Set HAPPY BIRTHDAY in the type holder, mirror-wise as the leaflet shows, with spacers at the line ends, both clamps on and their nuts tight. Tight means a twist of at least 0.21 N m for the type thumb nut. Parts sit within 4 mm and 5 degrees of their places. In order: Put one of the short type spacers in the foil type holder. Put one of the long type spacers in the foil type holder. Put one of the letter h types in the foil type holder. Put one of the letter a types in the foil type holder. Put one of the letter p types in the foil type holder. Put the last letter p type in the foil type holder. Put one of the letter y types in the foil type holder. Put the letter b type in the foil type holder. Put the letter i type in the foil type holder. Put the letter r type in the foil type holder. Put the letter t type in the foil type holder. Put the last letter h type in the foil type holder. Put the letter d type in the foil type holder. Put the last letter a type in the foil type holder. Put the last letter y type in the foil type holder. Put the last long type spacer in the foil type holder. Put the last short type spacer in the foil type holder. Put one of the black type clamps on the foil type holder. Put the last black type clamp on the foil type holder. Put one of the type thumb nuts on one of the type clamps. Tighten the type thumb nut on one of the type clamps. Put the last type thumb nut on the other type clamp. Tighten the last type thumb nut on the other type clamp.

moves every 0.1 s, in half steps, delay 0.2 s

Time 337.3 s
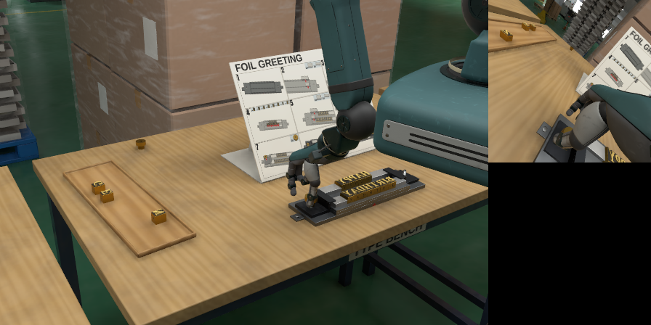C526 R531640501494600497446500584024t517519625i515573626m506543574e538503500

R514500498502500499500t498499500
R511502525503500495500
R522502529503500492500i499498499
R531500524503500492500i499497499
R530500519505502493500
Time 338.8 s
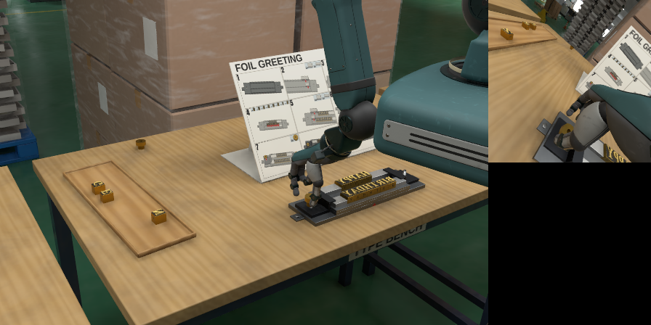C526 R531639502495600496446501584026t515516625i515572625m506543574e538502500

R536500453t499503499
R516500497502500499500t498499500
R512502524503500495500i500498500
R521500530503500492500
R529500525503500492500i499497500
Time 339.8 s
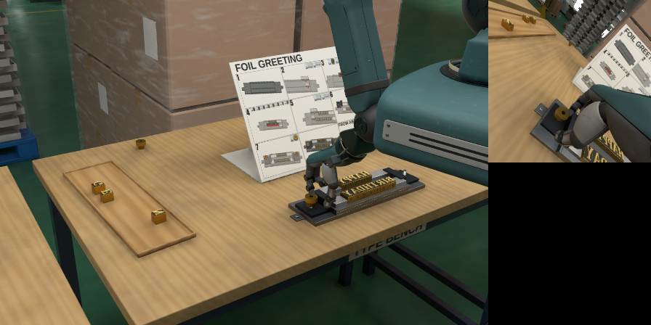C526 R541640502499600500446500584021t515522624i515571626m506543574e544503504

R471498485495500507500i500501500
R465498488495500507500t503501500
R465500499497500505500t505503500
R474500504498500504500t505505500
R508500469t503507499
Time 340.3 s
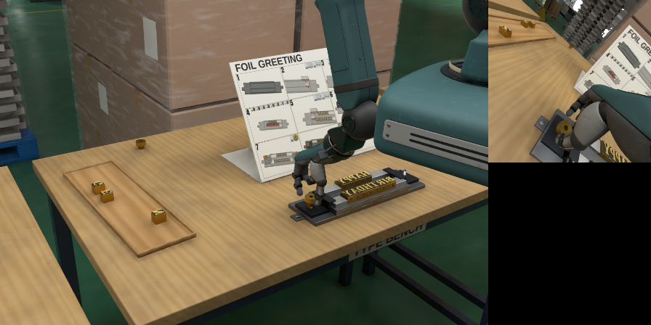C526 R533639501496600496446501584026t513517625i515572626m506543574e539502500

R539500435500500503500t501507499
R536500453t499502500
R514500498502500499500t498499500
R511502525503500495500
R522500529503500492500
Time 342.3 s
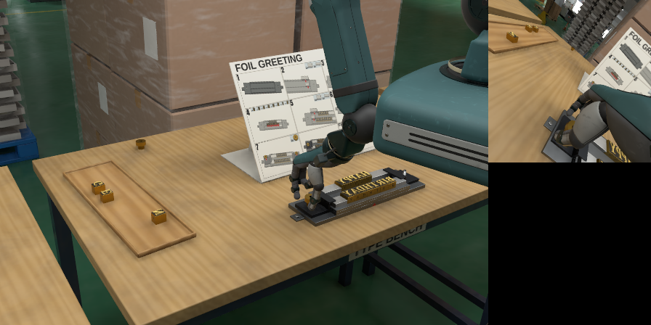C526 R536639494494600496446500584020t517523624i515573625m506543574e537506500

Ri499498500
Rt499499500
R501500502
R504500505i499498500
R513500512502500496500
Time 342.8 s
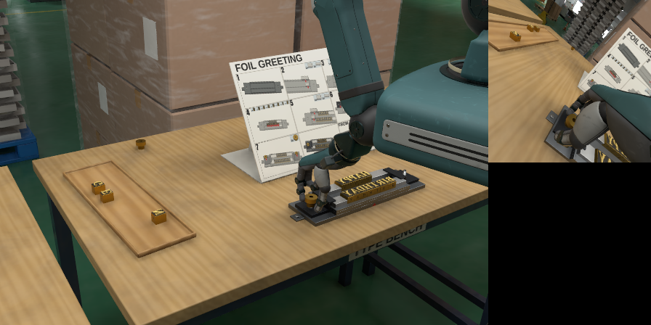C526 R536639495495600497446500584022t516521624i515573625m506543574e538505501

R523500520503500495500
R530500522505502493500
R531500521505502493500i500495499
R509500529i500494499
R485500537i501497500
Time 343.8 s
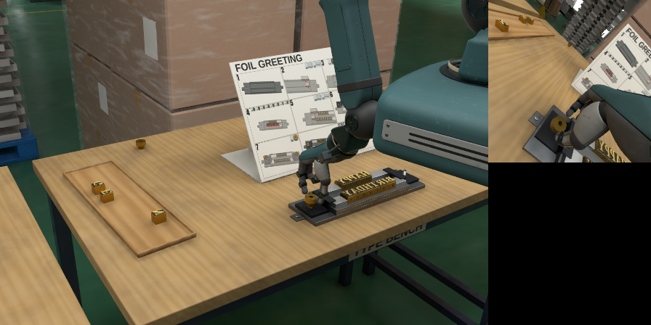C526 R537640503498600498446500584023t512519624i515572625m506543574e541502502

R474500504498500504500t504506500
R508500469t503507499
R539500435500500503500t501507499
R533500453t499503500
R514500498502500499500t499499500
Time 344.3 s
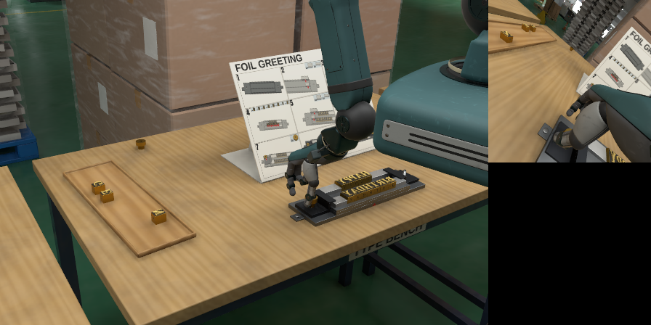C526 R533640497494600496446500584021t517522624i515572625m506543574e537505500

R512500524503500495500t499498500i500498500
R522500529503500492500
R531500524503500492500
R528500520505500493500i499495499
R509500529
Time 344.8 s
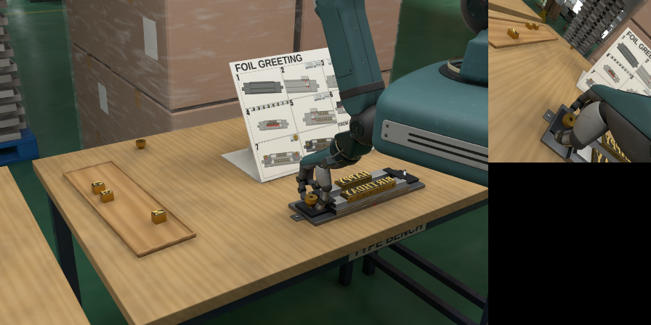C526 R539640498497600498446500584023t516521624i515576626m506543574e541504503

R486500539i500497500
R474500522498500501500i500500501
R472500498495500504500i500501500
R471500485495500507500
R465500488497500508500
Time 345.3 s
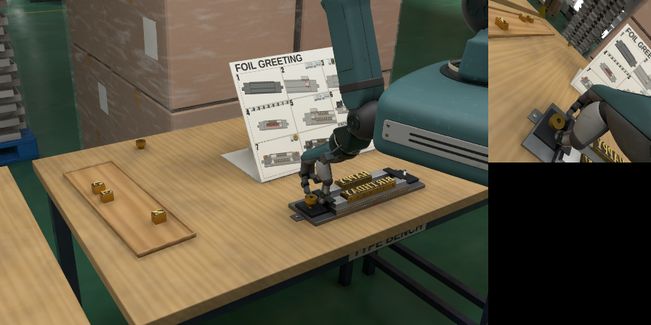C526 R538640504499600499446500584022t514521624i515572626m506543574e542502503

R465500499
R474500504498500504500t503506500
R508498469498502504500t502507500
R539500435t501508500
R536500453500500500500t500503500
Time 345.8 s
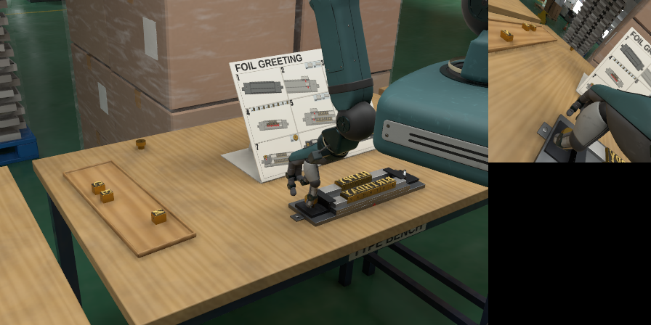C526 R531640501494600497446500584024t516518625i515572625m506543574e538503500

R516500497500500497500t499499500
R511500525503500495500i500498500
R521500530505500493500t499498500i500498500
R531500524503500492500
R530500519503500492500i500496500
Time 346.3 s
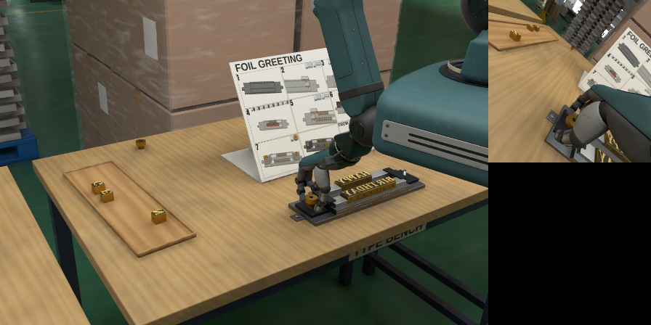C526 R537640496496600498446500584022t516522624i516575626m506543574e540505502

R509500529i500495500
R486500539i500495500
R473500524500500503500i500499500
R473500499497500505500i500501500
R471500485495500507500
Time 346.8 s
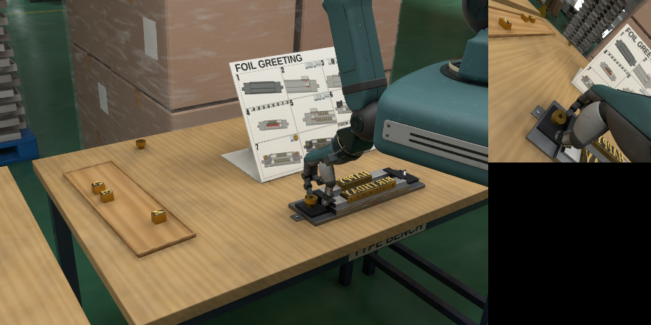C526 R539640504500600500446500584020t515521625i516571626m506543574e543503504

R465500488495500507500
R465500499497500505500t504504500
R474500504498500504500t504506500
R508498469498500504500t503507499
R539500435t501507499
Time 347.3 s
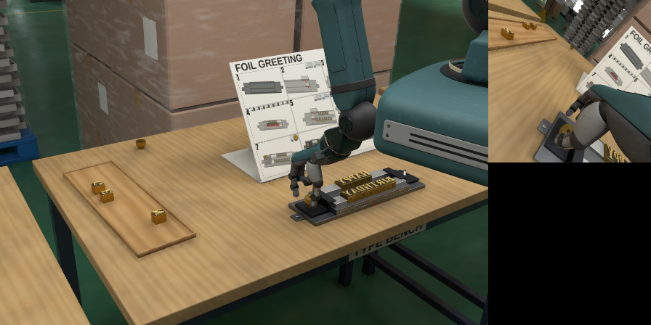C526 R531640502495600496446500584026t515516625i516572626m506543574e538502500

R536500453t500503500
R516500497502500499500t499499500
R511500525503500495500
R521500530505500493500t499498500i499498499
R531500524505500493500t499499500
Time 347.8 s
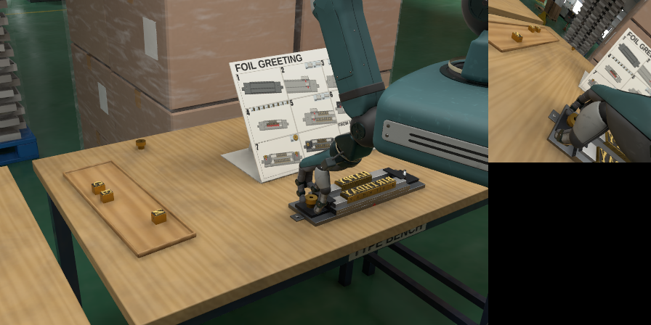C526 R536640495495600497446500584021t516523624i516573626m506543574e538505501

R531500521505502493500i498496499
R509500529
R484500540i500497500
R474500522498500501500i501500500
R473498497495500504500
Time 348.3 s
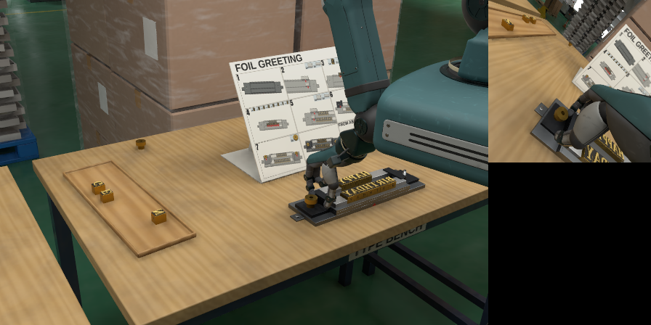C526 R540640502499600500446500584021t515521624i514572625m506543574e544503504

R470498484495500507500
R465500488495500507500
R466502500497500505500t504504500
R474500504498500504500
R508500469t503507499
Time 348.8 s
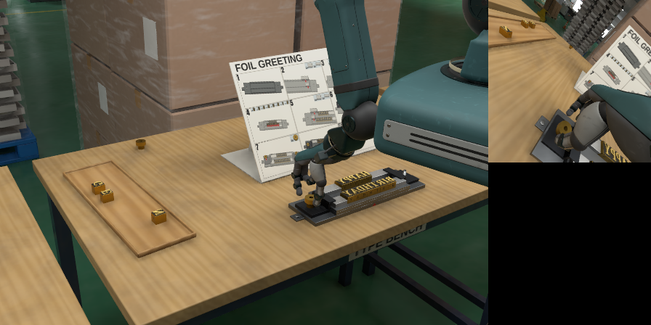C526 R533640501496600496446501584026t513517625i515572625m506543574e539502500

R539500432500500503500t501507499
R537500442t500503499
Rt499499500
R502500496
Ri499499500
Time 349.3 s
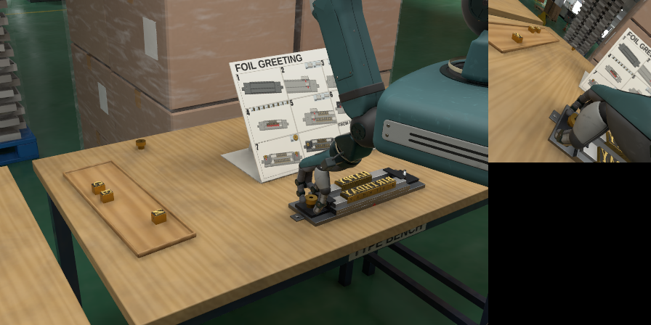C526 R536640492493600496446499584020t517524624i516573625m506543574e536507500

R501500502
R499500511t499499500
R500500524500500497500
R509500532503500495500
R522500531505500493500
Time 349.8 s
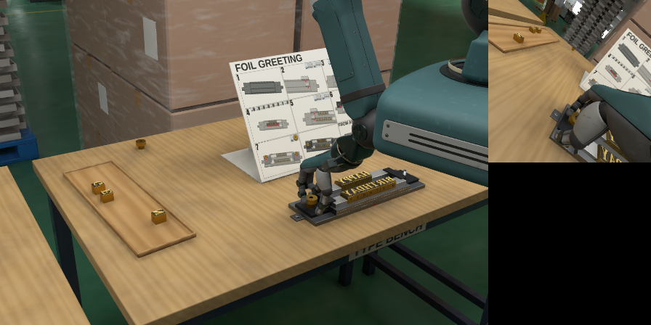C526 R536640493494600496446500584020t516522624i516571625m506543574e537506500

R531500524505502493500
R531500521505502493500
R509500529i499496500
R486500539i500498500
R474500522498500501500
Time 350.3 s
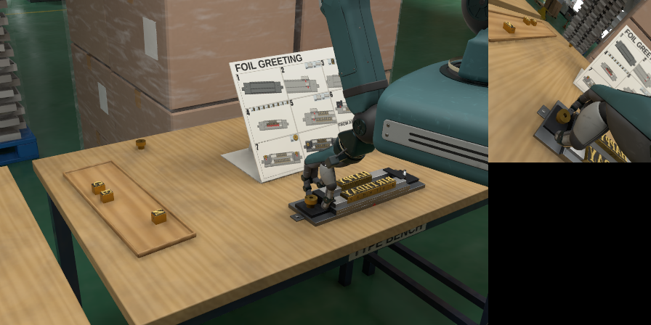C526 R541640500499600500446500584022t515521624i515573625m506543574e543504504

R473498497495500504500
R470498484495500507500
R465500488495500507500
R466500500497500505500t504504500
R474500504498500504500t504506500
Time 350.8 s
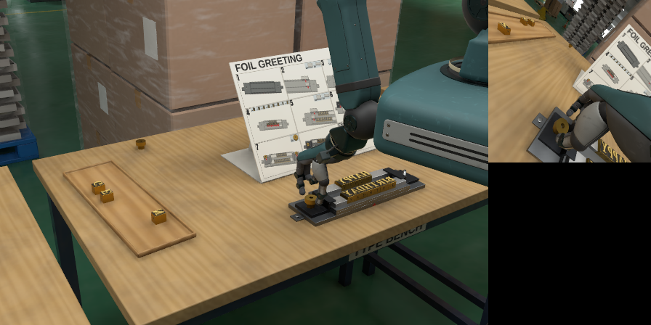C526 R535640502496600497446500584025t512517624i515572625m506543574e540502501

R508500469t503507500
R539500435500500503500t501508500
R536500453t499503500
R514500498502500499500t498499500
R512502524503500495500
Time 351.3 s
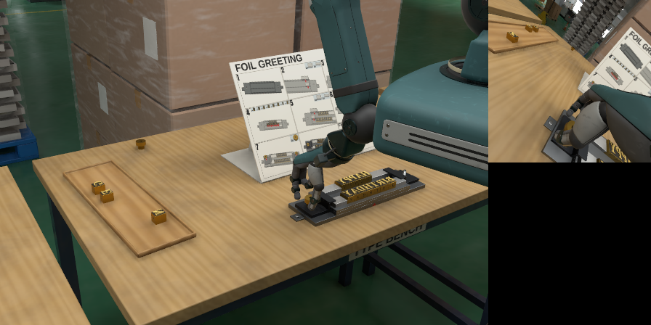C526 R536640494494600496446500584020t517523625i515573626m506543574e537506500

R522500529503500492500
R531500524503500492500t500499500
R530500519505502493500i500496499
R509500529i500495499
R483500538
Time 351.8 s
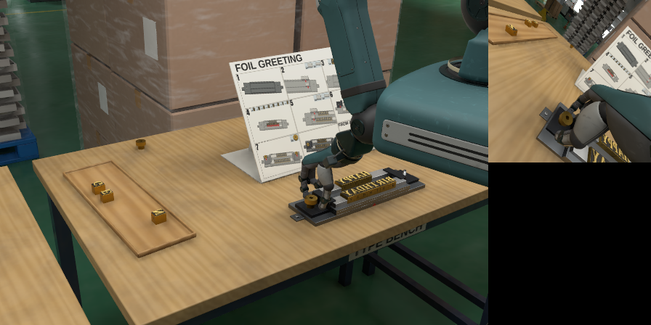C526 R540640499498600499446500584022t515522625i515575626m506543574e543505504

R473500524498500501500i500500501
R473498497495500504500
R471498485495500507500i500501500
R465500488495500507500
R465500499497500505500t504504500
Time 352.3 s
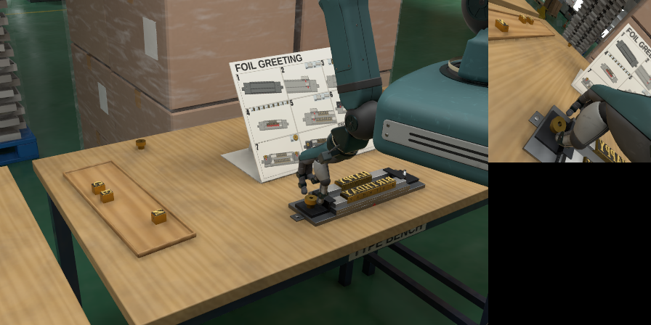C526 R536640502498600498446500584024t512519625i515572626m506543574e541502502

R474500504498500504500t504506499
R508500469t503507499
R539500435500500503500t501507499
R536500453t500502500
R516500497502500499500t499499500
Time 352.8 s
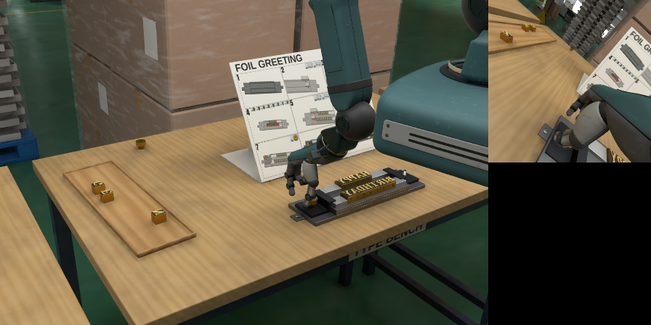C526 R533640497494600496446500584021t517522624i515573625m506543574e537505500

R511502525503500495500t498498500i500498500
R521500530503500492500
R531500524503500492500i499497500
R530500519505500493500
R509500529i499495499
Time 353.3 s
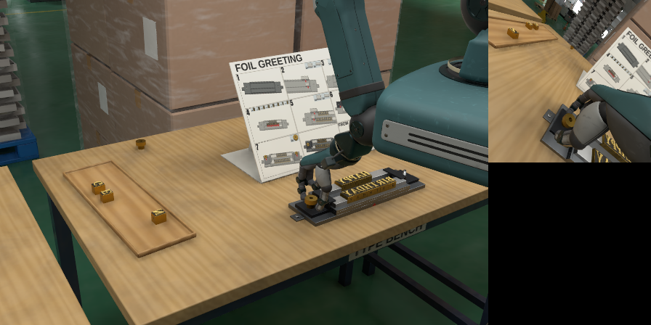C526 R539640498497600498446500584023t515522624i516575626m506543574e541505503

R485500537
R474500522498500501500i501500500
R473500499495500504500i500501500
R471498485495500507500
R465498488495500507500
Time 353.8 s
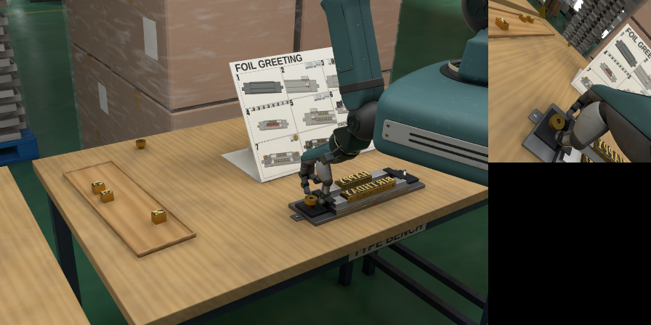C526 R538640503499600499446500584021t514521624i515571625m506543574e542503503

R465500499497500505500t504504500
R474500504498500504500t505506500
R508500469498500504500t503508500
R539500435t501506500
R536500453t499502500
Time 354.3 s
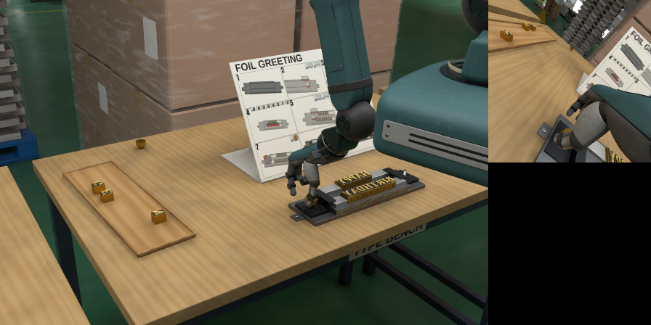C526 R531640501494600496446500584023t516520625i515572625m506543574e538503500

R516500497502500499500t498499500
R511502525503500495500t498498500i500499500
R522500531505500493500t499498500
R532500525505502493500
R531500518503502495500
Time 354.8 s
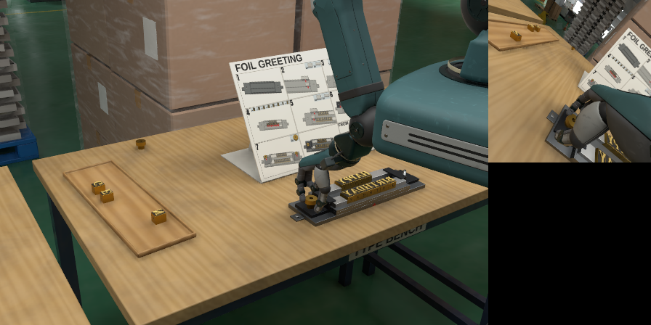C526 R537640496496600498446500584021t515522624i516574625m506543574e540505502

R502500511499500498500i499496500
R474500507497500503500i500497500
R474500504i500499500
R489500502
hold
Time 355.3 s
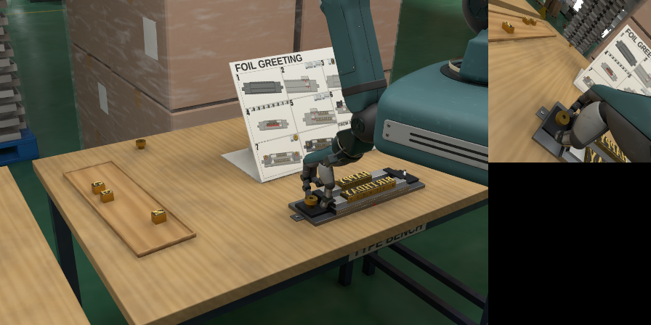C526 R538640500497600498446500584021t515521624i515572626m506543574e541504502

hold
hold
hold
hold
R499500498508484491500i500501500
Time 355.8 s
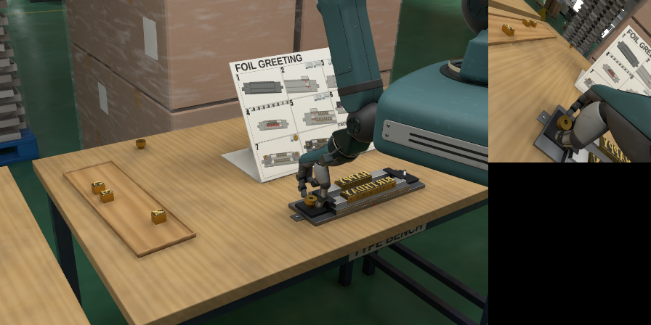C526 R537640500497600498446500584021t515521624i515572625m506543574e541504502

R496502498515466484500
R495504497519458479500
R495506497519460479500t500505500i500494500
R497504497512474487500i500495500
Rt500505500i500494500
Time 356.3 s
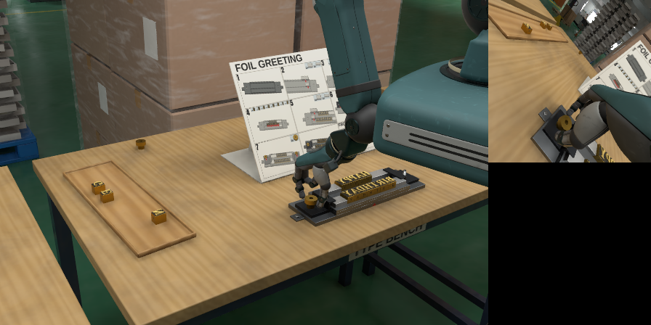C526 R537640500508599509428500570022t515521624i515573626m506543574e538504501

Rt500503499i500496499
R500500500500500500500t500509498i501490498m500500498
Rt501510497m500500497
R500498500500502500500t501512497i502489497m500500497
R501498502495508504500t501511497i502491497m500500497
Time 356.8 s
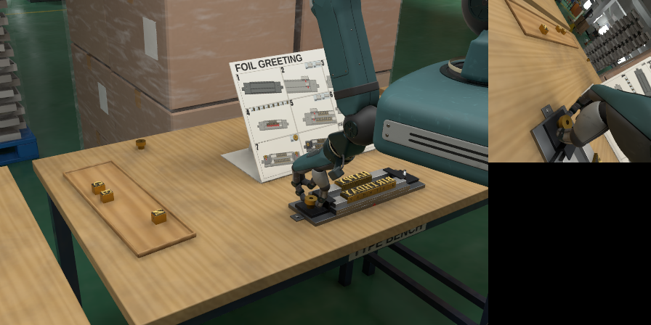C526 R537641500511599513423500564012t515527624i515565625m506543573e538505500

R501498502491518508500t500510498i501490497m500500497
R503498503485534516500t500509498i500491498m500500497
R504498505480544523500t501510498i501491498m500500497
R504500505483540520500t502509498i501492498m500500497
R504500502489528515500t503506499i501495499
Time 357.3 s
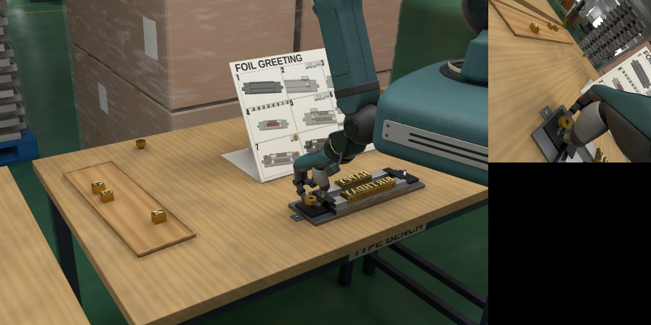C526 R537641500504600504435500576011t514528624i515564625m507543568e540504502

R503500500495514510500t502502500i500499500m500500501
Rt501499500i500501500m500500502
R501500502500500500500t500497500i499503500
Rt500495500i499505500
Rt501494500i499507500m500500502
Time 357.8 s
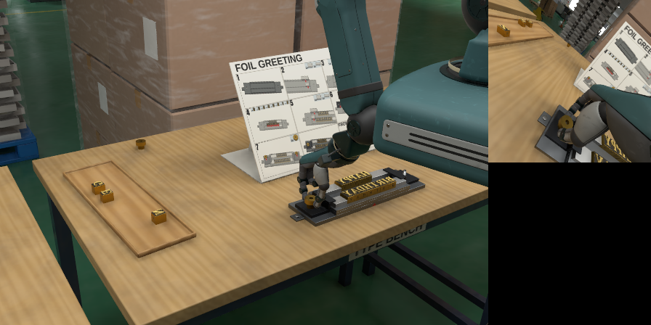C526 R537641500494600497449500586013t513527624i516566625m507543567e541505503

Rt502496500i500505500m500500505
hold
Rm500500504
hold
hold
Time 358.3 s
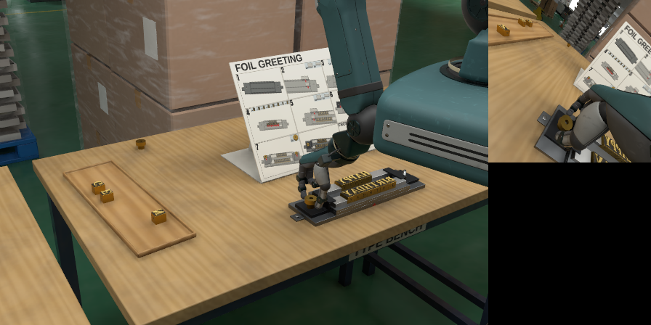C526 R537641500495600497449500586022t515521624i515573625m507543573e541505503

R499500498503492495500
R499498498508482491500
R497498497514466483500
R496500495520456477500
R496502495517460480500
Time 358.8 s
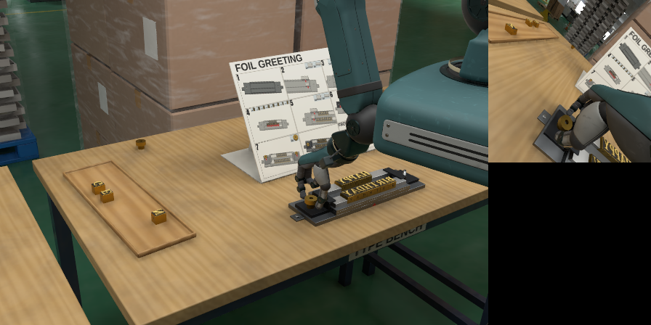C526 R537640500502600502439499579022t515521624i515573625m507543574e540504502

R497500497512472487500t500504500i500495500
R499500498506486492500
Rt500504500i500495500
R500500500500500500500t500503500i500495500
Rt500503500i500495500
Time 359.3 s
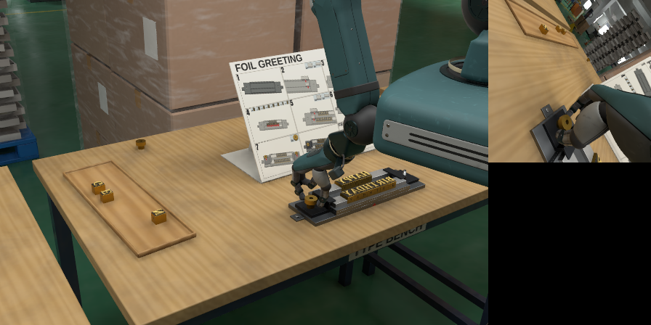C526 R537641500511598513423500564016t515525624i515568625m507543574e538504500

Rt500503500i500495500
Rt500499500i500498499
Rt501510498i502488497m500500499
Rt502521494i504479492m500500497
Rt503527490i505473488
Ri504473489m500500497
Rt502527490i505473489m500500497
